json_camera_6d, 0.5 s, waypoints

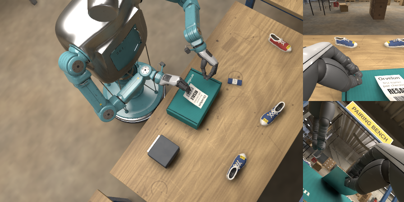R 177 -54 1545, 77 54 33, 41 -3 -91, 0, tips 15 39 124, 20 50 125, 4 50 125. L 269 -118 1541, -9 83 55, -95 -24 19, 0, tips 15 -42 124, 22 -52 125, 5 -50 125. Base. Camera 2398, -12 -31 -94
{"right": {"position": [0.177, -0.054, 1.545], "rotation": [0.488, -0.839, 0.243, 0.411, -0.025, -0.911], "gripper": 0.000, "thumb": [0.015, 0.039, 0.124], "index": [0.020, 0.050, 0.125], "middle": [0.004, 0.050, 0.125]}, "left": {"position": [0.269, -0.118, 1.541], "rotation": [-0.290, 0.504, -0.814, -0.952, -0.236, 0.194], "gripper": 0.000, "thumb": [0.015, -0.042, 0.124], "index": [0.022, -0.052, 0.125], "middle": [0.005, -0.050, 0.125]}, "base": [0.000, 0.000, 0.000]}

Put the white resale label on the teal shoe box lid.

{"right": {"position": [0.173, -0.049, 1.573], "rotation": [0.487, -0.839, 0.243, 0.412, -0.024, -0.911], "gripper": 0.001, "thumb": [0.015, 0.049, 0.120], "index": [0.020, 0.043, 0.122], "middle": [0.004, 0.045, 0.123]}, "left": {"position": [0.261, -0.069, 1.550], "rotation": [-0.291, 0.504, -0.813, -0.952, -0.235, 0.195], "gripper": 0.000, "thumb": [0.015, -0.045, 0.122], "index": [0.021, -0.049, 0.125], "middle": [0.005, -0.049, 0.125]}, "base": [0.000, 0.000, 0.000]}
